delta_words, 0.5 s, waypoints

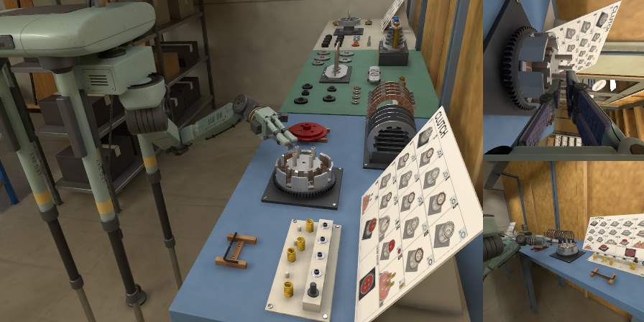R 92 500 988, 47 14 -87, 6 -99 -13, 8. Base. Camera 605, -4 49 87, 100 8 0

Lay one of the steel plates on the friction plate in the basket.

R right 48 up 33 away 13 tipaway 17 ccw 3 tipright 9 open 1 B500500500
